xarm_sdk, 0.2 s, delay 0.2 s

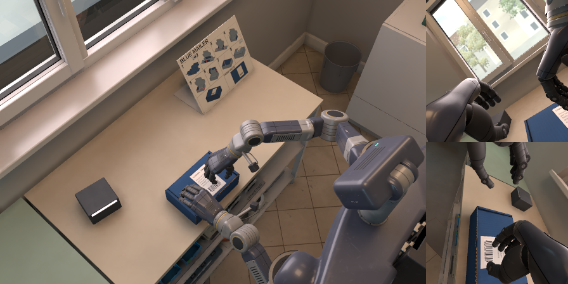R 504 -34 125, -2 -4 -100, 53 85 -5, 29, tips 15 25 124, 21 69 126, 3 69 125, -13 69 122, -28 71 110. L 500 111 198, 71 -3 -70, -70 3 -71, 43, tips 15 -18 124, 21 -75 125, 4 -75 125, -12 -76 122, -28 -79 109. Base. Camera 41 560 1458, 36 -43 -83, -76 -65 1
right.set_servo_cartesian([503.8, -33.6, 125.4, -177.4, 0.1, 148.2])
right.set_gripper_position(253)
right.move_thumb(14.9, 25.1, 124.2)
right.move_index(20.9, 68.6, 125.6)
right.move_middle(3.5, 68.6, 125.2)
right.move_ring(-12.6, 68.6, 121.6)
right.move_little(-27.7, 71.1, 109.5)
left.set_servo_cartesian([499.7, 111.2, 197.6, -134.8, 0.0, -92.1])
left.set_gripper_position(378)
left.move_thumb(14.8, -17.7, 123.9)
left.move_index(21.2, -75.3, 125.3)
left.move_middle(4.1, -75.4, 125.4)
left.move_ring(-12.4, -75.8, 121.9)
left.move_little(-28.0, -78.6, 109.2)
base.move(0.0, 0.0, 0.0)

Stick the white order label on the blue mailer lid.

right.set_servo_cartesian([489.6, -81.7, 167.0, -183.9, 0.8, 141.6])
right.set_gripper_position(351)
right.move_thumb(14.9, 18.6, 124.2)
right.move_index(21.0, 74.4, 125.6)
right.move_middle(3.5, 74.4, 125.3)
right.move_ring(-12.6, 75.4, 121.7)
right.move_little(-27.7, 76.9, 109.5)
left.set_servo_cartesian([498.8, 111.1, 198.0, -134.7, 0.0, -92.1])
left.move_thumb(14.9, -17.5, 123.9)
left.move_index(21.1, -74.6, 125.3)
left.move_middle(4.1, -74.7, 125.4)
left.move_ring(-12.4, -75.9, 121.9)
left.move_little(-28.0, -78.7, 109.2)
